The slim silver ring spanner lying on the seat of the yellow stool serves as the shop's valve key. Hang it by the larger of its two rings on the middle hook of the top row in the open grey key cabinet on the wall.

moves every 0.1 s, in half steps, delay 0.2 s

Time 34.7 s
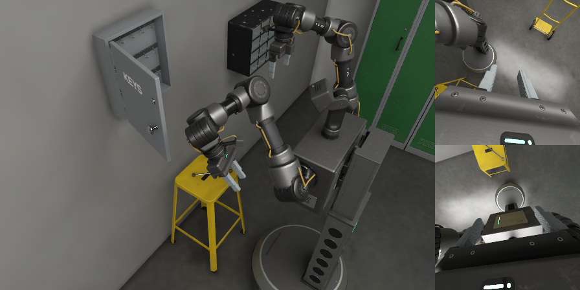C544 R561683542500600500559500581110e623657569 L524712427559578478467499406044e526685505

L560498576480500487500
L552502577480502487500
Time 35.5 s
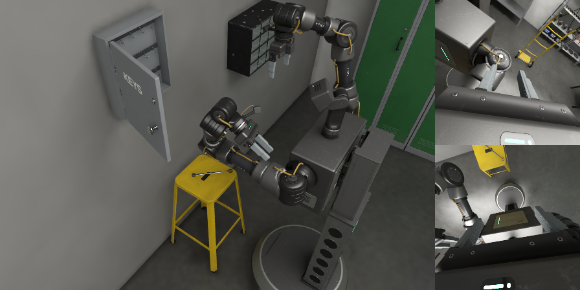C544 R560683542500600500559500581110e623657569 L548714460572553455463474411044e489757498

L556534577486512514500e454394406
L546538568492508515500e471356413
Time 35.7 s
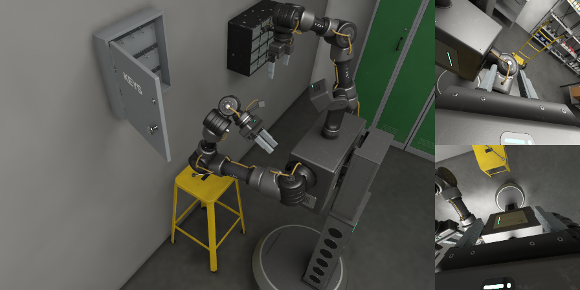C544 R560683541500600500559500581110e623657569 L554717470569549446458466416044e482753488

L531548562496500515500
L518556558500492512500
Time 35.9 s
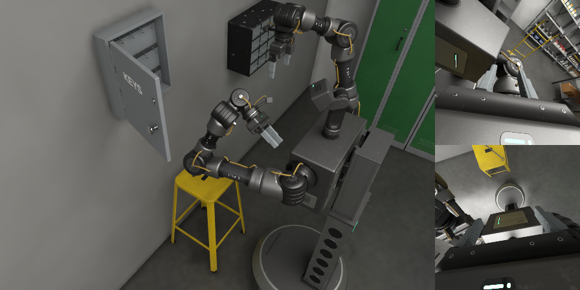C544 R561683542500600500559500581110e623657569 L559720478563549440456460420044e479740480

L514558557502490512500
L512576571509484517500
